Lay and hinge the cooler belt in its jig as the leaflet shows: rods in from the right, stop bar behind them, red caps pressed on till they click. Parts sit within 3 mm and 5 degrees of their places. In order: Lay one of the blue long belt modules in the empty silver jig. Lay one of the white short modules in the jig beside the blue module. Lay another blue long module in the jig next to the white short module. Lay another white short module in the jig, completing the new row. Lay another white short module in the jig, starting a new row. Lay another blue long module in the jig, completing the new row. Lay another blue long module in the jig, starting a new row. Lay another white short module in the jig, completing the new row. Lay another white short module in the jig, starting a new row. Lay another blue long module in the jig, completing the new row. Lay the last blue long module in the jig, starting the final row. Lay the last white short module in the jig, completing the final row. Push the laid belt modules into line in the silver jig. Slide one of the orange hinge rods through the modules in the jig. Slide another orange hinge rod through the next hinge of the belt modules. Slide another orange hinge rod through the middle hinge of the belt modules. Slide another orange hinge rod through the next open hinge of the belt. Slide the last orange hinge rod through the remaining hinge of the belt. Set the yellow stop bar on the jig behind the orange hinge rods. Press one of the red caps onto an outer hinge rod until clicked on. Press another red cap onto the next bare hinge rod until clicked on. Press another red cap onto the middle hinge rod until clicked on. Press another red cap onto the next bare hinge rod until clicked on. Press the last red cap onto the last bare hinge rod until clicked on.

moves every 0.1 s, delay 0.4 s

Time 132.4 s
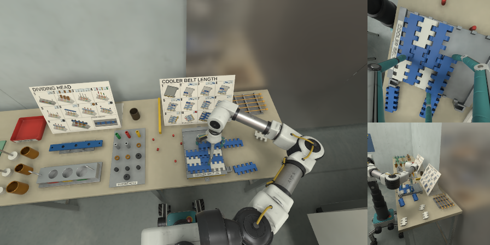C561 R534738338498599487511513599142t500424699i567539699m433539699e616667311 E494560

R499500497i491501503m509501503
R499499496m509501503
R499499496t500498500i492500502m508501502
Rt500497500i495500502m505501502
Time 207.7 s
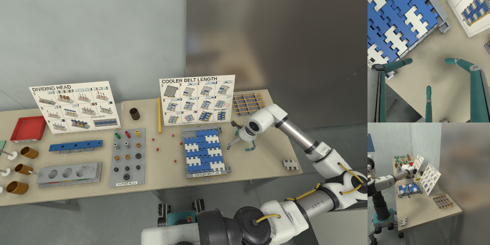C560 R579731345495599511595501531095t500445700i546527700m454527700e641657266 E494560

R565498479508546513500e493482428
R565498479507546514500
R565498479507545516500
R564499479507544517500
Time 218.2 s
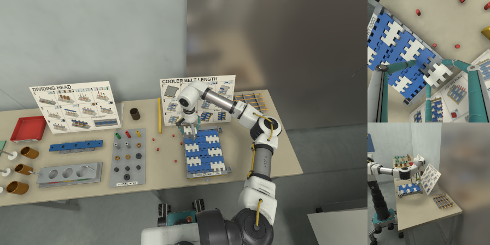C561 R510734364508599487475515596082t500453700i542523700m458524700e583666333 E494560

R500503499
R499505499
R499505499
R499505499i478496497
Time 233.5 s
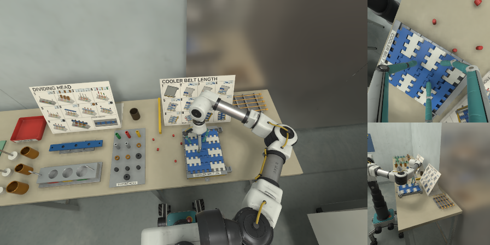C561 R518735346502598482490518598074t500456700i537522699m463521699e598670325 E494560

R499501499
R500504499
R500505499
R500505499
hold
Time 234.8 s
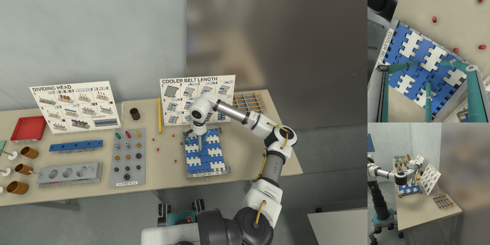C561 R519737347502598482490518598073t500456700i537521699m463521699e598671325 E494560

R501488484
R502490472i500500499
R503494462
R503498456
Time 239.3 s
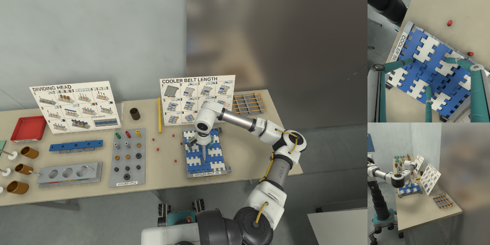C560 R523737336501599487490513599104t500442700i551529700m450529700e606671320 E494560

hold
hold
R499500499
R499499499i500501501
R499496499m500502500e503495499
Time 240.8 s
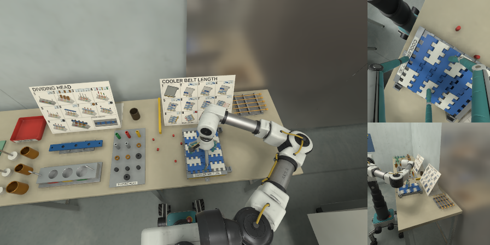C561 R526732323501599487490513599130t500428700i561535700m439535700e612669315 E494560

R508507466
R504507481
R501506491
hold
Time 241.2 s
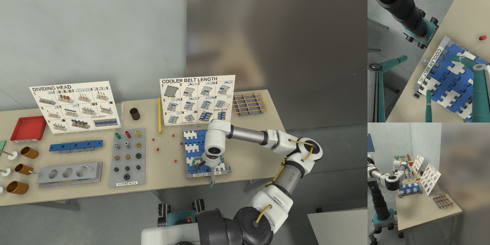C560 R531733304501599486490514599132t500427700i562536700m438536700e618670309 E494560

R499502498
hold
hold
hold
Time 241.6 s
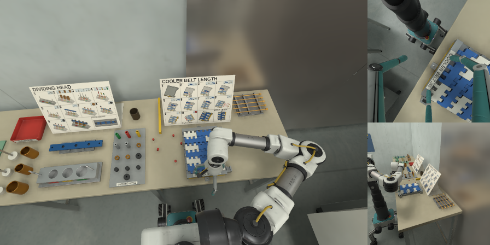C560 R532736300501599486490514598132t500427700i562536700m438536700e619671307 E494560

hold
R499501499
R498502500
R498504500
R498504500
R499503500e503497496
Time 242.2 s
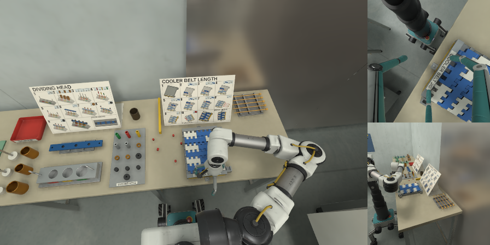C560 R533736300501599486490514598132t500427700i562536700m438536700e619671307 E494560

R499501501
R499499502
R499499502
R499499502
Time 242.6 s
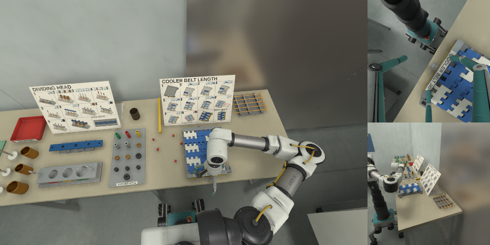C560 R532738300501599486490514598132t500427700i562536700m438536700e619672307 E494560

R499499502
hold
R498499501i500502500
Rm499501500
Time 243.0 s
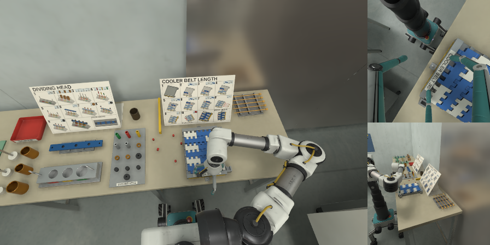C560 R532738301501599486490514598132t500427700i563535700m438536700e619671307 E494560

Rm499502500
Ri501502500
hold
Ri501502500
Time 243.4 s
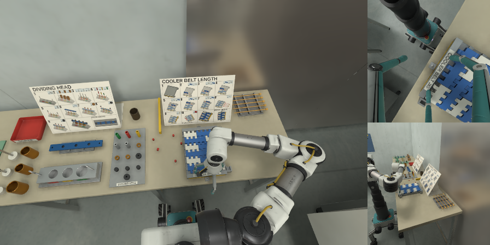C560 R532738302501599486490514598132t500427700i562535700m437535700e619671308 E494560

Ri501502500
hold
Ri500502500
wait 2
R500496498m500501499
R500493499
R499490505502500500500
R498490514503500500500i500499500m500499501
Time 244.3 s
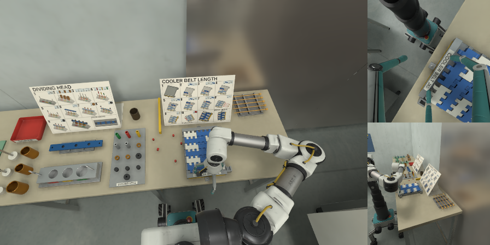C560 R532738302501599486490514598133t500427700i563537700m437536700e619671308 E494560

R496493524503500500500m500499501
R496496530
R496500525
R497502517
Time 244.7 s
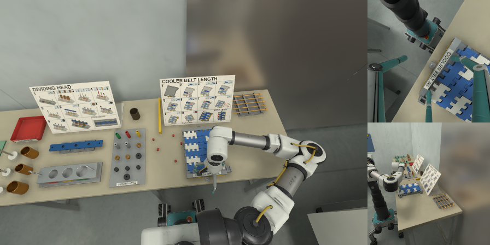C560 R532735303501599487490513599134t500427700i563538700m437537699e619670308 E494560

R498502508
hold
R499500500
hold
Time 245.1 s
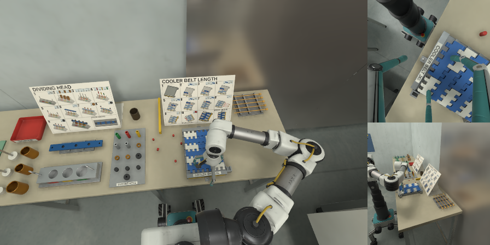C561 R531735312501599488490512599133t500427700i563537700m437536700e618669309 E494560

hold
R499501499
R499503500
R499503500
R499503499
hold
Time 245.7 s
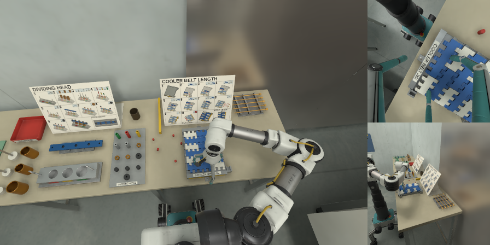C560 R531736313501599489490511599133t500427700i563537700m437536700e618670309 E494560

R499501497
hold
R499500496i500499500m501500500
hold
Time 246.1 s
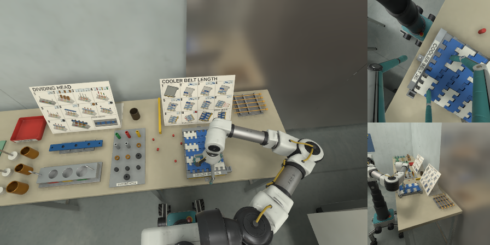C560 R531737313501599489490511599133t500427700i563537700m437536700e618670309 E494560

hold
Rm501499500
hold
Ri500499500
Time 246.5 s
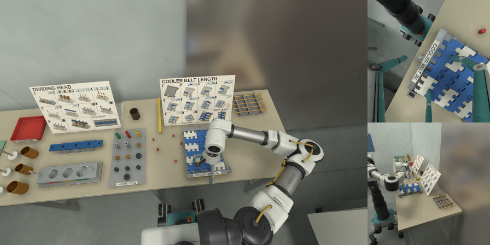C560 R531737313501599489490511599134t500427700i563537700m437537699e618670309 E494560

hold
Rm501498500
hold
R499500498
R499500497
hold
R499500497
Rm500500501
hold
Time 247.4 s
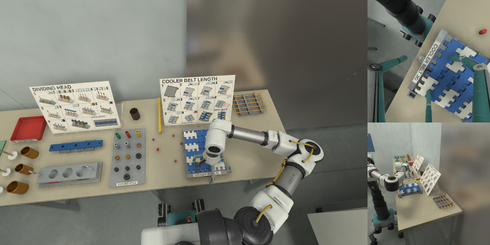C560 R531737313501599489490511599133t500427700i563536699m437536699e618670309 E494560

hold
Rm499500500
hold
hold
hold
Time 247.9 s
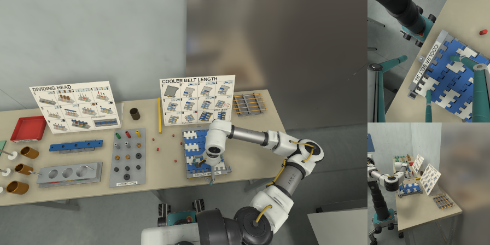C560 R531737312501599489490511599132t500427700i563536699m437536700e618670309 E494560

R500498499i500501500
R500496499
R500493500500501500500
R501488503500505499500
R505485508501511499500t500502500i498498500m502499500
R511485517502521498500t500507500i493495500m507496500
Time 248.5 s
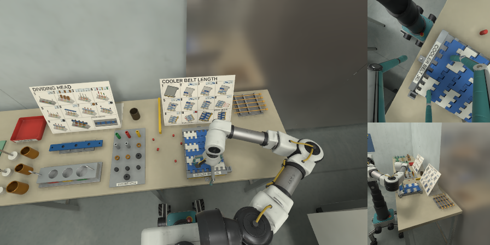C561 R532737312501599489490511599133t500427700i563537699m437536700e618670309 E494560

R517487525502530497500t500511500i489494500m510495500
R523489532502539496500t500511500i489494500m510494500
R525491537502544496500t500511500i489494500m510494500e516489482
R527491539503546496500t500511500i489494500m510494500
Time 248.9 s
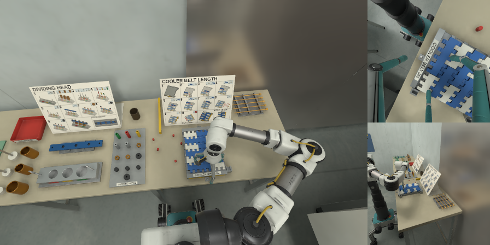C561 R533733315501599489501511599127t500430700i561535699m439535700e619668308 E494560

R527492540504547496500t500511500i489494500m510494500
R528492540504547496500t500511500i490494500m510494500
R527492540503547496500t500512500i490494500m511494500
R527491540503547497500t500512500i490494500m511494500
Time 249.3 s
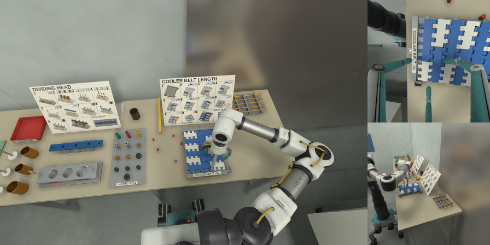C561 R541730326500600491546508588096t500445700i546527699m452527700e623665303 E494560

R527491539503547497500t500512500i490494500m511494500
R527492539504547498500t500513500i490494500m511494500
R528492539504548498500t500513500i490494500m511494500
R528492540503548498500t500502500i498499500m502499500e502493498
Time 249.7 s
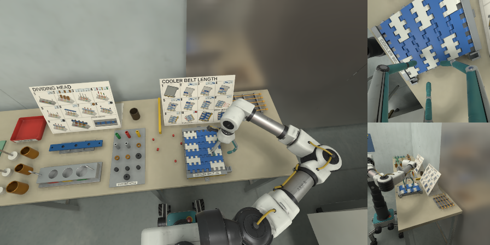C560 R551727340501600494586503552066t500460700i533519699m466520700e626663300 E494560

R527492540503547498500t500506498i492496498m508496498e500493501
R525492537503544499500t500504500i498499500m502499500e498495503
R523492534503541499500t500503500i498499500m502499500
R518494526503532499500t500505499i495497499m506496499
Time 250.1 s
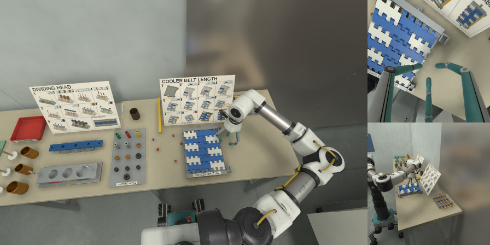C560 R560725354500600497600500499039t500475700i522513699m478513700e627662299 E494560

R513495518502523499500t500501500i499499500m501499500
R506497510501513500500t500505499i495497499m505497499
R502497504501506500500t500498501i502501501m498501501
hold
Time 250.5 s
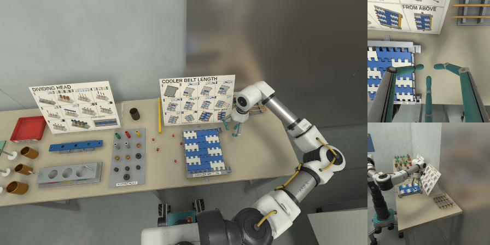C561 R568723366500600499588500453031t500478699i519511699m481511699e626661300 E494560

hold
hold
B500499500
B500491500
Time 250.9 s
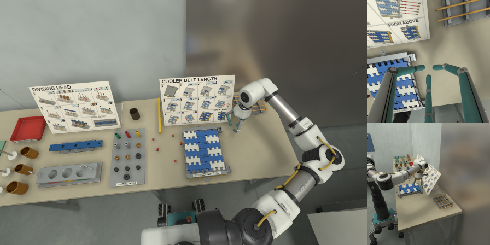C561 R570722369500600500582500443028t500479699i517510699m483510699e625661300 E494560

B500478500
B500463501
B500454501
B500452501
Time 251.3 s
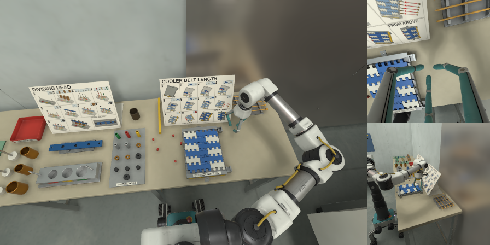C561 R571722369500600500582500443030t500478700i518511699m482510699e627661300 E494560

B500458501
B500471501
B500488500
hold
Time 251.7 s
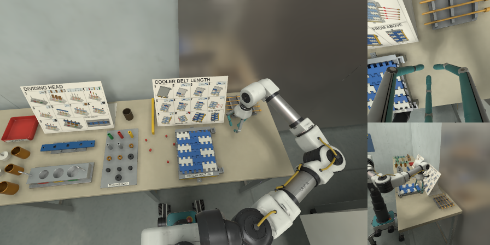C560 R572722369500600500582500443030t500478700i518511699m482510699e628661300 E494560

hold
hold
hold
hold
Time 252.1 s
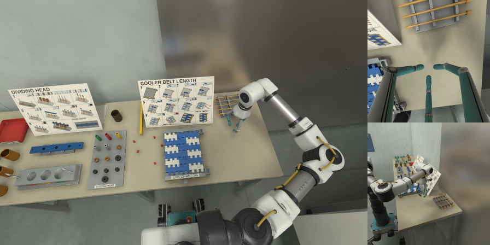C561 R566723368499600500582501443030t500478700i518511699m482510699e619660300 E494560

hold
hold
hold
hold
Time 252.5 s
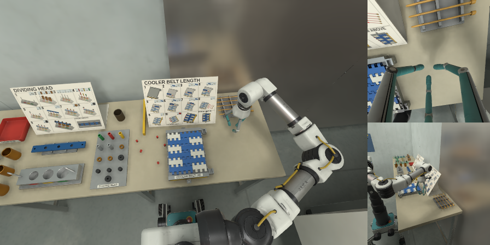C561 R570722369501600500582500443030t500478700i518511699m482510699e626661301 E494560

hold
R502500504500504500500t500505500i497498500m504498500 B500500500
R506501511501508500500
R512504524501516500500t500505500i497498500m504498500
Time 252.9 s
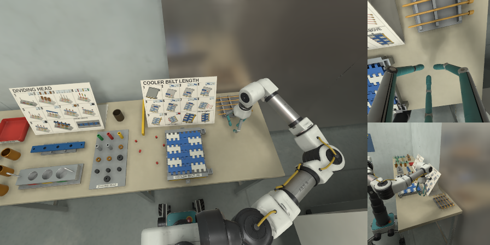C561 R570722369500600500582500443030t500478700i518511699m482510699e625661300 E494560

R517507536502524500500t500501500i501500500m501500500
R522509546502531501500t500505498i495497498m505497498
R526510552502535501500t500501500i499499500m501499500
R528510554503536501500t500502500i498499500m502499500
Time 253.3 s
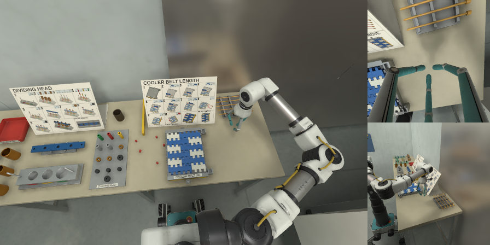C561 R572723372500600501578500437021t500483700i515509699m486508699e625661301 E494560

R527511554503536501500t500504499i495497499m506497498
R524512548503532500500t500499501i500500501m499500501
R520513540503527500500t500498501i500500501m498501501
R514511527502519500500
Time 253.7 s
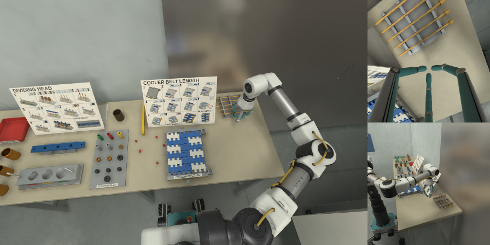C561 R580726389499600502549502413017t500486699i514508699m488507699e619662307 E494560

R508509515502512500500
R503505506
hold
hold
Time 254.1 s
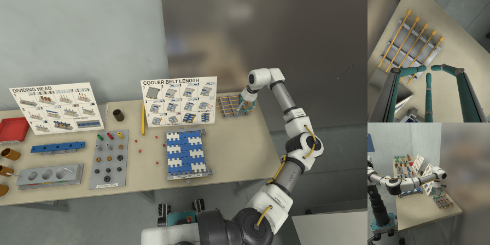C561 R588731403499600504518504402016t500485700i513507699m488507699e613664314 E494560

hold
R500504500
R501511500501501500500
R502520501
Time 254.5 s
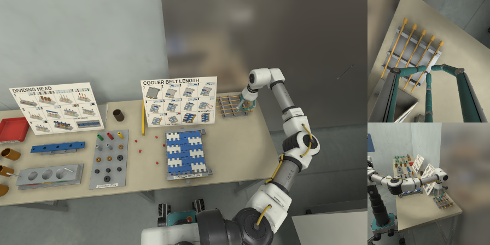C561 R588733405499600505514505401016t500485700i513507699m488507699e612664315 E494560

R502524501501502500500
R501522500
R500517500
R499509499
hold
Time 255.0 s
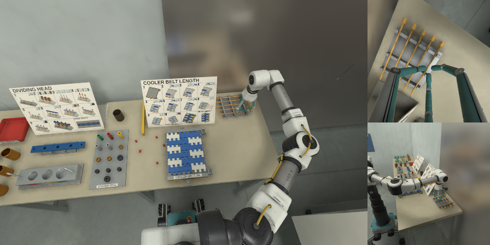C561 R589737406499600506513506401016t500485700i513507699m488507699e612666315 E494560

hold
hold
Rt500506500i496498500m504498500
hold
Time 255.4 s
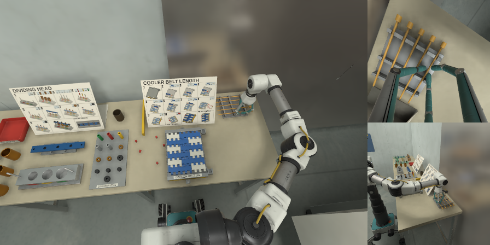C561 R590743406499600506512506401016t500485700i513507699m488507699e612668314 E494560

Rt500506500i496498500m504498500
Rt500501500i500499500m504497500
Rm505497500
Rt500500499m505496499
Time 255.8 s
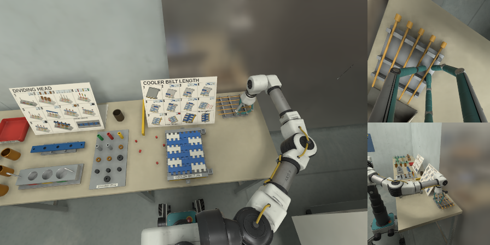C561 R589743406499600506512506401012t500489700i511506699m489506700e612668314 E494560

Rm506496499
Rt500506498i495497498m505496497
Rt500509498i492495497m507494496
hold
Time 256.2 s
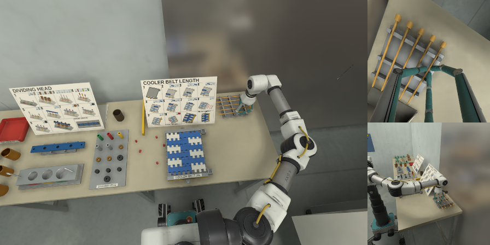C561 R589743406499600506512506401008t500489700i510506700m493505700e612668315 E494560

Ri495496498
Ri496496498
Rt500507497
hold
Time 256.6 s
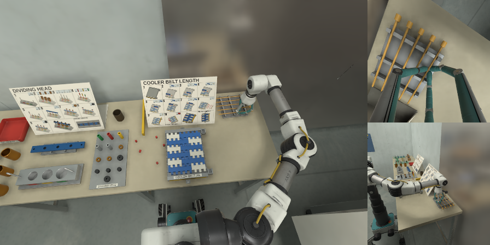C561 R590743406499600506512506401004t500491700i507505699m496505699e612668314 E494560

hold
R499495499
R499491498
R499485492
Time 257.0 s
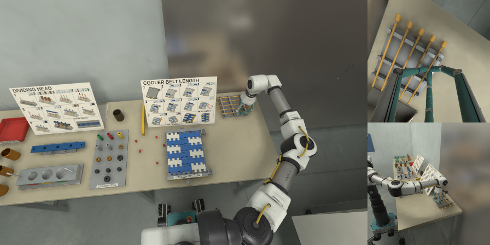C561 R589743406499600506512506401004t500491700i507505699m496505699e612668314 E494560

R500483484i497496499m504494498
R502484471499500500500
R503488458
R503492447498501500500
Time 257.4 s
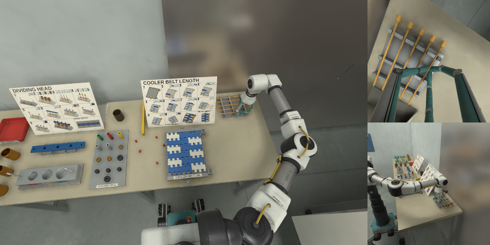C561 R589741406499600506512506401003t500491699i507505699m496505699e612668314 E494560

R501496441498501500500
R493497443497501500500
R483498447497501500500
R468499455497501500500e510498485
